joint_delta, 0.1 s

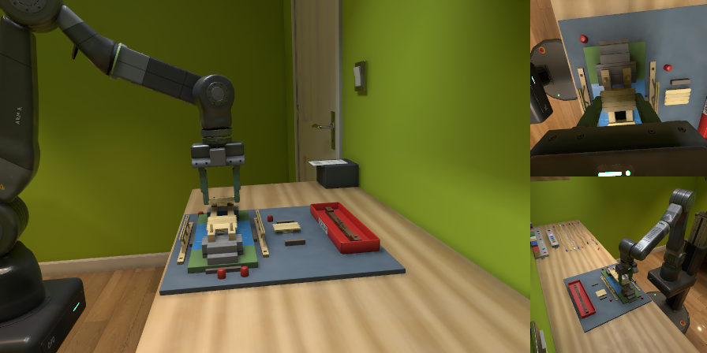R joints -15 25 87 0 67 -75, 513 53 934, 1 0 -100, 100 -1 1, 56. Torso joints 348. Base. Camera 529 -765 1148, 10 97 -21, 99 -11 -4

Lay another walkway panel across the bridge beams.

R500502503499496501490 B500500500
